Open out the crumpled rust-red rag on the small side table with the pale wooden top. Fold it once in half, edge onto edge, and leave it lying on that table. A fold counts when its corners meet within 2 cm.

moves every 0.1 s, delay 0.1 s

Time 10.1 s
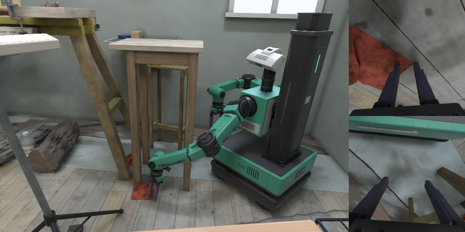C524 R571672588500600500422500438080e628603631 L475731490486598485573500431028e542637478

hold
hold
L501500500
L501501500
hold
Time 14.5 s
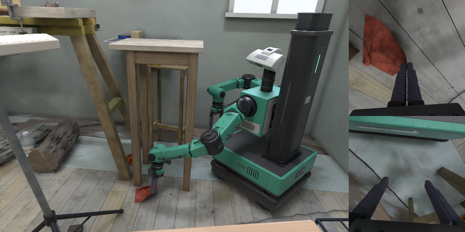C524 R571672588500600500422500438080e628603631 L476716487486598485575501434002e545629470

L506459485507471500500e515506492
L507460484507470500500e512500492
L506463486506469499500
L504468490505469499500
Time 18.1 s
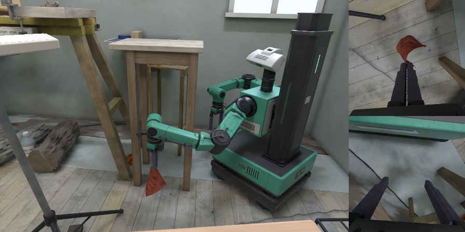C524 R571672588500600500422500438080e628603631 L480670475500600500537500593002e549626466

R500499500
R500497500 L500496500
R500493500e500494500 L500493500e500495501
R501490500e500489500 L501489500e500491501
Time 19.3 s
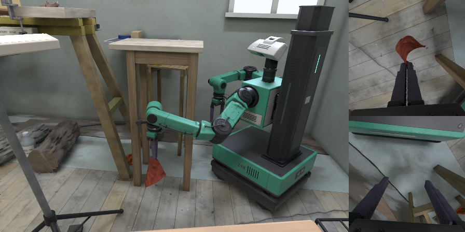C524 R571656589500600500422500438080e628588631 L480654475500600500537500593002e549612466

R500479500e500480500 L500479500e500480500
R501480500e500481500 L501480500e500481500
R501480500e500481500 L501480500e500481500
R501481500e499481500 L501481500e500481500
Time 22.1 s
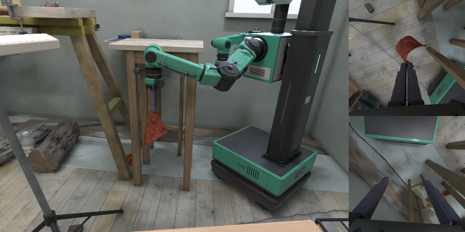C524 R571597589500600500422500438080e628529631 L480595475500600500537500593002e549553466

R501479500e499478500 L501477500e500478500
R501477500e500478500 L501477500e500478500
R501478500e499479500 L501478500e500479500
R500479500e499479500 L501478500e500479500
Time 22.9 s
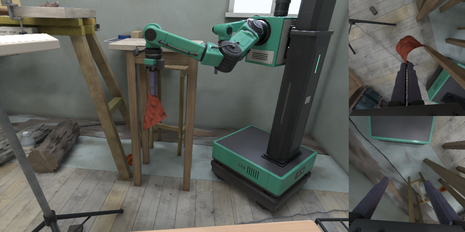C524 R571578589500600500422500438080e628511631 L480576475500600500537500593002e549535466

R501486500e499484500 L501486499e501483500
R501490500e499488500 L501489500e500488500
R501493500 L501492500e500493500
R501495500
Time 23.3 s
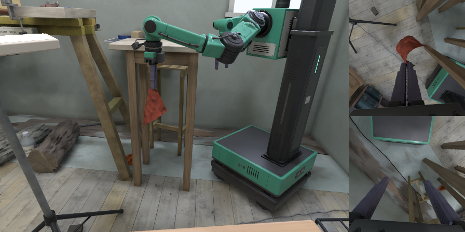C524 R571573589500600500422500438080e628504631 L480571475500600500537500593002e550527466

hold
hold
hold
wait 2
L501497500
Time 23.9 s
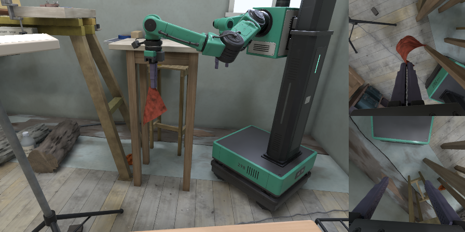C524 R571572589500600500422500438080e628503631 L480570475500600500537500593002e550527466

R501496500e499497500 L501494500e499496500
R501490500e499491500 L501489500e500491500
R501484499e499485500 L501484500e500485501
R501479499e499480500 L501479500e500479501
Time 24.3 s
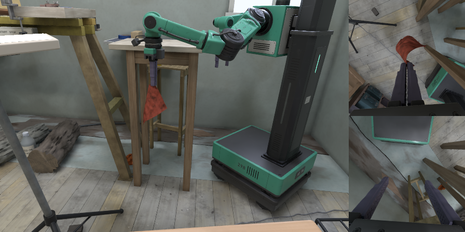C524 R571569589500600500422500438080e628501631 L480567475500600500537500593002e549525466

R501475500e499476500 L501475500e499476500
R501471500e500475500 L501470500e498476500
R501475500e500478500 L501474500e499478500
R501478500e499480500 L501478500e500479500
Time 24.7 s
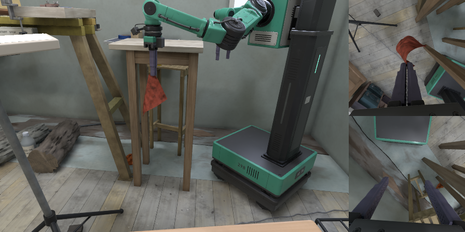C524 R571558588500600500422500438080e628491631 L480556475500600500537500593002e549516466

R501479500e499480500 L501479500e500479500
R501478500e499479500 L501478500e500479500
R501478500e499479500 L501478499e500479500
R501480500e499480500 L501479499e500480500
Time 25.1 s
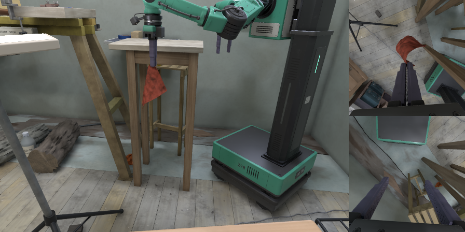C524 R571549589500600500422500438080e628483631 L480547475500600500537500593002e549506466

R501480500e499481500 L501479500e500481500
R501480500e499481500 L501480500e500481500
R501480500e499481500 L502480500e500481500
R501481499e499481500 L502480500e500481500
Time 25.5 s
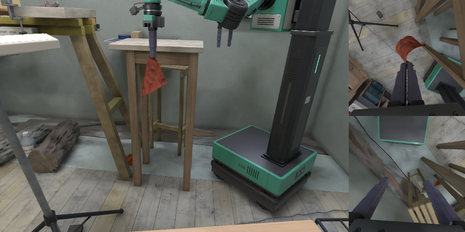C524 R571540589500600500422500438080e628474631 L480539475500600500537500593002e549498466

R501481499e499481500 L501480500e500481500
R501481500e499481500 L501481500e499481501
R501479500e500480500 L501479500e500479501
R502480500e499479500 L501479500e500478500
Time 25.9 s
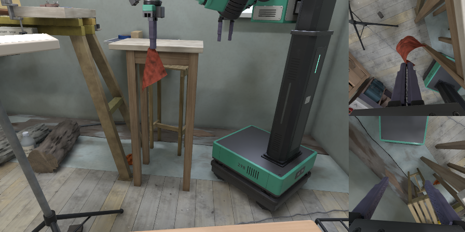C524 R571533588500600500422500438080e628466631 L480532475500600500537500593002e549490466

R502484500e499481500 L501483500e501480500
R501489500e499488500 L502489500e501487500
Re498496499 L501495500
hold
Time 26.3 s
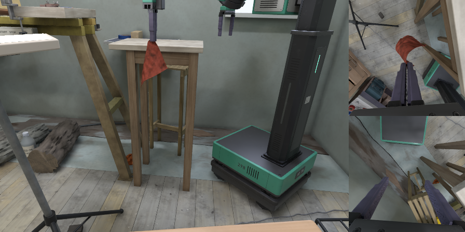C524 R571527588500600500422500438080e628458631 L480525475500600500537500593002e550482466

hold
hold
hold
hold
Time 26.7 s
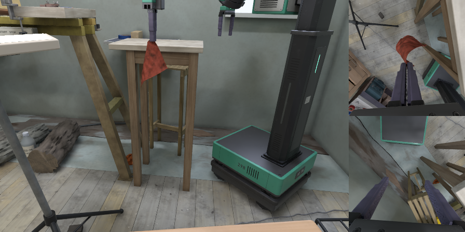C524 R571527588500600500422500438080e628458631 L480525475500600500537500593002e550482466

hold
hold
hold
hold
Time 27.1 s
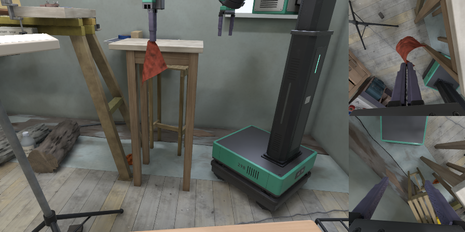C524 R571527588500600500422500438080e628458631 L480525475500600500537500593002e550481466

L506501510500495500500
L510504521500489500500
L513506529501485501500
L515507534501483501500
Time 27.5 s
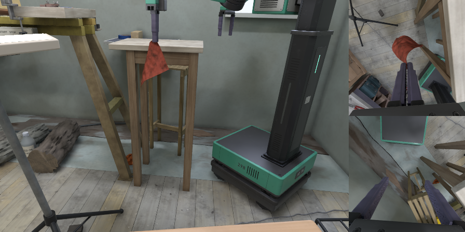C524 R571527588500600500422500438080e628458631 L482526481500600500527500596002e550483466

L516508537500482500500
L516507538500484500500
L515504539501491500500e497498500
L514501540
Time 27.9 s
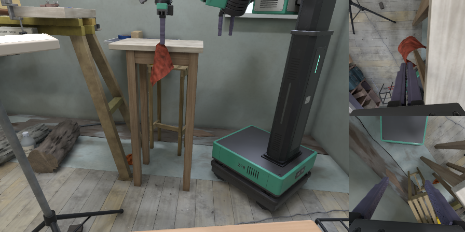C524 R571527589500600500422500438080e628458631 L488530497499600499504501600002e552487467

L514500540
L513500540
L513500540
L514499540502501499500
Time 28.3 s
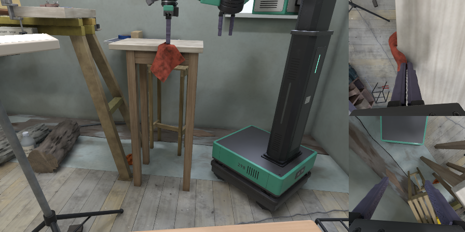C524 R571527589500600500422500438080e628458631 L494530514499600500503500600002e549486468

L515498540504504499500
L515498541507508499500
L516498541508509499500
L516498541509509498500
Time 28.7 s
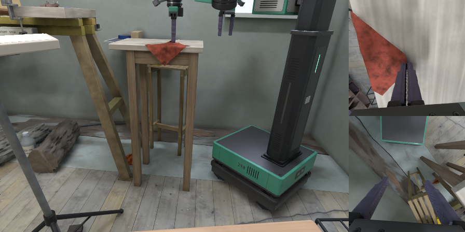C524 R571527589500600500422500438080e628458631 L500530531501600506510494599002e543484471

L516498541509509498500
L515498541508510499500
L515498542508510499500
L515498541508509499500
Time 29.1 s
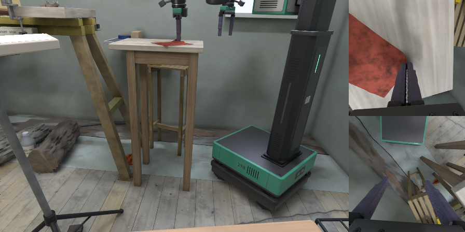C524 R571527588500600500422500438080e628458631 L506530549505599516524484596002e537480475

L513497536508508499500
L511497528506506499500
L506498516504503499500
hold
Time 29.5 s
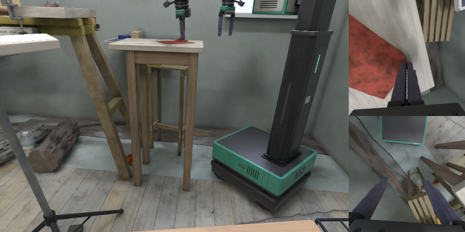C524 R571527589500600500422500438080e628458631 L512530563508597523532476591002e531469480

hold
hold
hold
R502500500500500500460 L501499500500501501518
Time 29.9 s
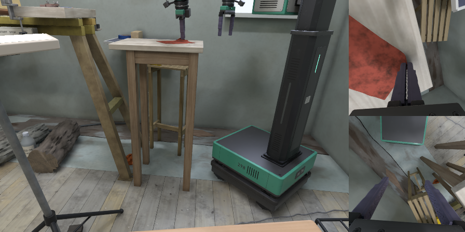C524 R571526588500600500422500438080e628458631 L511530563509597524532474591002e530467481

R502500500500500500460
R501499500500500500460 L502499499500500500500
R501499500500500500460
R501499500500500501480
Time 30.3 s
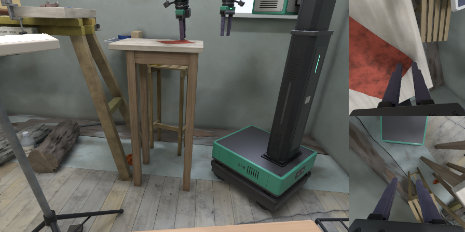C524 R571527589500600500422500438040e628458631 L511530563508597524533474591020e530467481

hold
R501499500500500500500
hold
R497499495499504500500 L501495499
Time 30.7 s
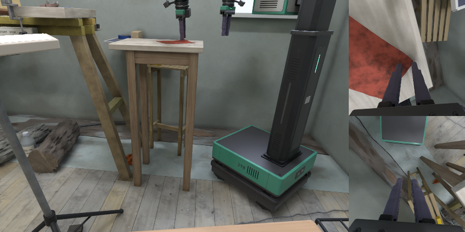C524 R571527589500600500422500438020e628458632 L511530563509597524533474591020e530468481

R491497488496511501500 L501488500
R483496481493518503500 L501481498
R477495475490523504500 L499475494
R474494472489527504500 L497476488500497500500
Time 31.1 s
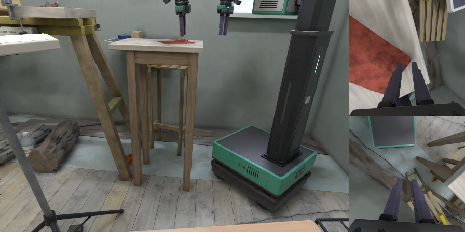C524 R565526583497600493411494454020e626459630 L511524563508597524533474591020e530468481

R473494471489528504500 L494484483498491500500
R473494471489528504500 L493491479496486500500
R473494471489528504500 L491495476495483500500
R473493471489528504500 L490497473494482499500
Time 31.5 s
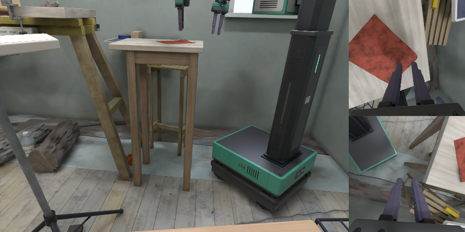C524 R553523570487597480401486496020e620462626 L508518555505597523519477595020e533476479

R473494470489527504500 L489498471494481499500
R473494471489527505500e488500488 L488499469495481500500
R473494471489528505500e487498486 L487499468495481500500
R473494471489528504500 L488499468494481500500e507499492
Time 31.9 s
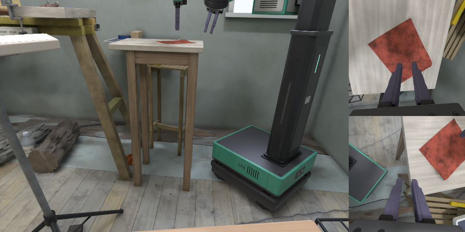C524 R541521558472592473409483538020e614463620 L502517543501599517492483598020e538482476

R473494471488528504500 L488499468494481500500e506495491
R473493471489528505500 L488499470494482500500e505494492
R473493472489528505500 L489498472495484500500e504494494
R476494475490524504500 L491498477496487500500e503492494
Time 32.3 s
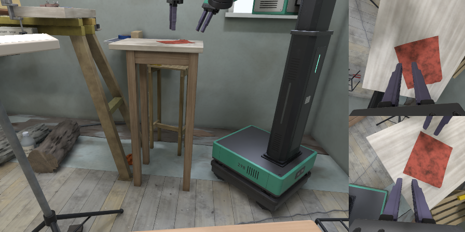C524 R529519545456586473433489574020e608463612 L497517530498600509465491593020e541482473

R482495480493519503500 L494499483497490500500e502494496
R489496488496513503500 L497499491498494500500e500497499
R496498496498506502500 L499498496e500497499
L501498500e499498500
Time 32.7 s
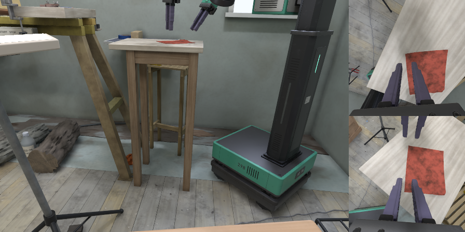C524 R522517538448582477453494588020e603461604 L494517524498600506454494589020e542480471

hold
hold
R501499499
hold
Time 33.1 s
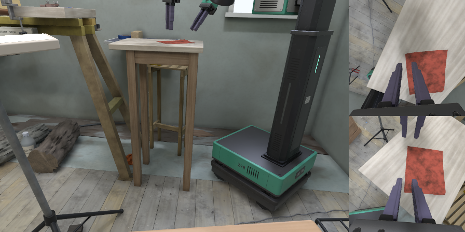C524 R522517538447582477454495589020e603461604 L494517524497600505454494589020e542480471

L502500500
hold
L502499500
hold
hold
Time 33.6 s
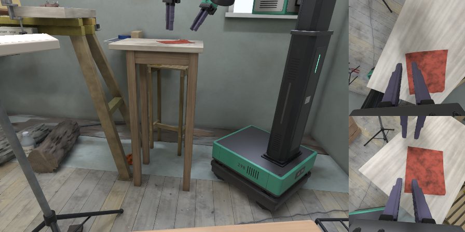C524 R522517538447582477454495589020e603461604 L494517524497600505454494589020e542480471

R502510501 L502511500
R502521502 L503522501
R502524502 L503525501
R502521502 L502522501
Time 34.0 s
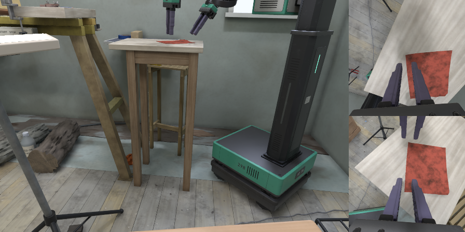C524 R522523539447582478454495589020e603463604 L495523524498600505454494589020e543481470

R502516501 L501517501
R501511501 L501512500
R501509500 L502510500
R502508500 L502508500
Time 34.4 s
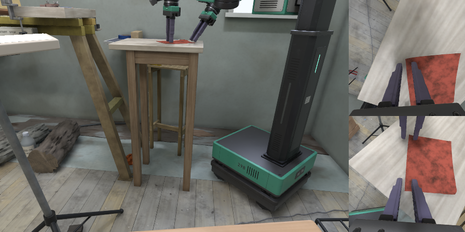C524 R522530539447582477454495589020e603466604 L495531524498600505454494589020e545483470

R502505500 L501505500
hold
hold
R501503500500500499497 L500501499500500500497
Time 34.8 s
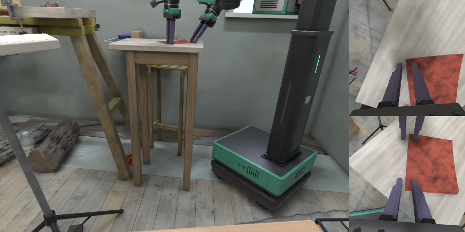C524 R522531539446581477454494589020e603467603 L495532524497600505454494589020e545483469

hold
L500501500500500500497
R501503500501500499497
L500501501500500500497
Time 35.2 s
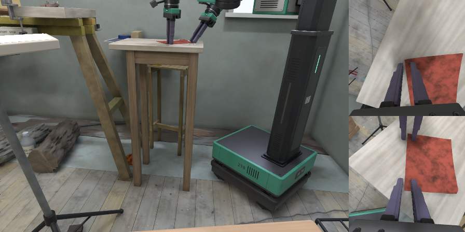C524 R522531539446581477454495589015e603467603 L495532524498600505454495589015e545483469

R502503500500500499497
L501501499500500500497
R502503499500500499497
L501501499500500500497
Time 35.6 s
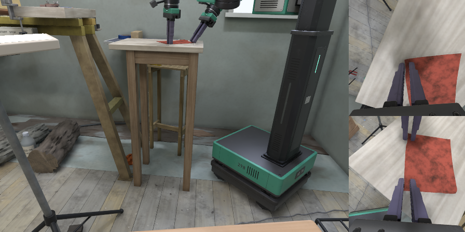C524 R522531539446581477454494589012e603467603 L495532524497600505454494589009e545483470

R502503499500500499497
L501501499500500500497
R501503499500500499497
hold
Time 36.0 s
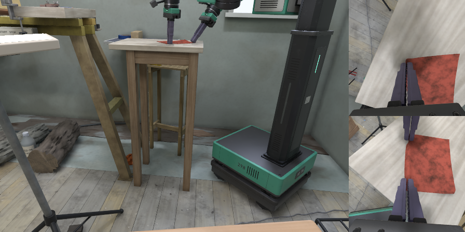C524 R522531539446581477454494589002e603467603 L495532525497600505454494589002e545483469

hold
hold
L501501499499500500507
R501503499500500499507
hold
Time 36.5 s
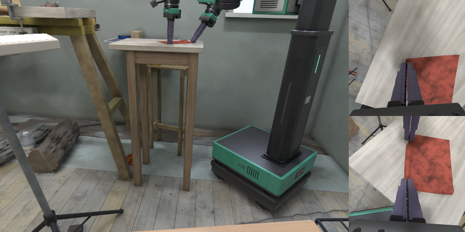C524 R522531539446581477454494589002e603467603 L495532525497600505454494589002e545483469

hold
hold
hold
R501494501 L500491500
R500483502 L499481502
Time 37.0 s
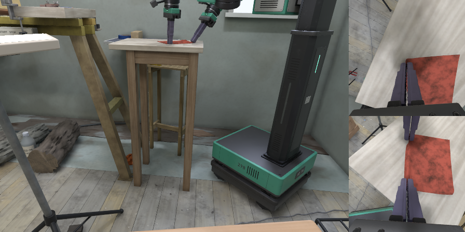C524 R522531539446581477454495589002e603467603 L495532524497600505454494589002e545483469

R498474505499500499500 L498474505499500499500
R499472507497500499500 L498472508497500498500
R497473510495500498500 L497472510495500498500
R495475513494500497500 L495475513494500497500
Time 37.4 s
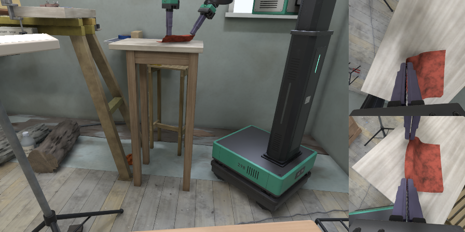C524 R521521541448582475454498589002e604464605 L493521527499600502454498589002e540479472

R493480516492499496500 L493481516492500496500
R492487518491500496500 L491487517491500496500
R494501515489500494500 L493501514490500495500
R496514510489500494500 L495515511489499495500
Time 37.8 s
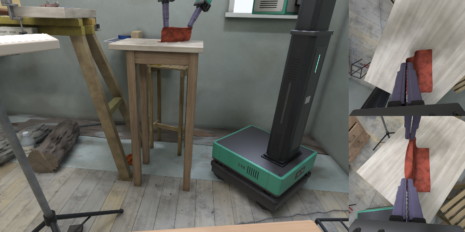C524 R518514547453581466454510588002e606466609 L490515533504599491454510588002e530464481

R497519507491500496500 L496519509491500496500
R498516507494500497500 L497516508495500497500
R500509505497500498500 L499509504498500499500
hold
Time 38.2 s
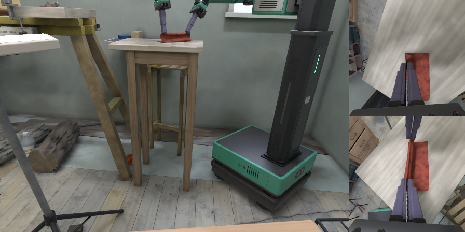C524 R516521552459579455455526586002e606474608 L488522538512597477455526586002e524454493

hold
hold
L501499500
hold
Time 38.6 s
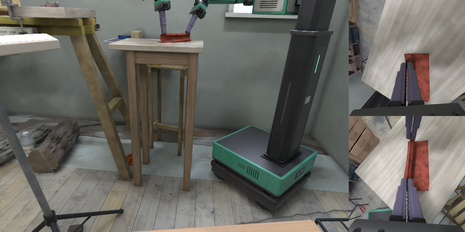C524 R516521552459579455455526586002e606475608 L488522537511597477455525586002e524453494

hold
R502498500
hold
R502499501
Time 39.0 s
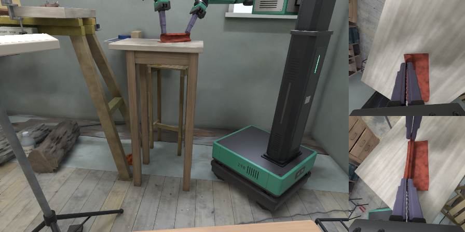C524 R516521552459579455455526586002e606475608 L488522538511597477455525586002e524453494

hold
hold
hold
R498504505500499500500 L498504504500499500500e498494509
R495509510500498500500 L495509508500498500500e496491517
